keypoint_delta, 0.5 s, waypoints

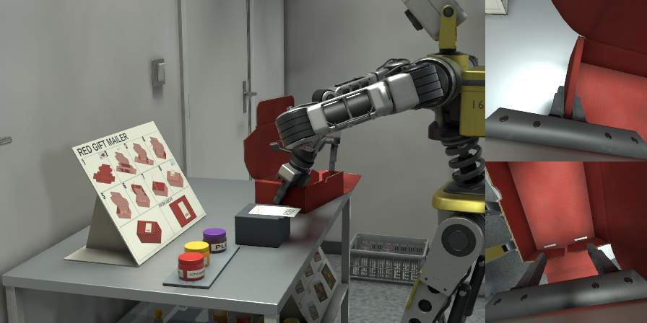R 232 451 2109, -9 99 -11, -83 -1 55, 78. L 97 503 1902, -42 87 27, 55 0 84, 9. Base. Camera 1355, 0 20 98, 100 2 0

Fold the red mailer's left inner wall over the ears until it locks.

R500508500499500502507501497 L499520501497500495502500502 B500500500
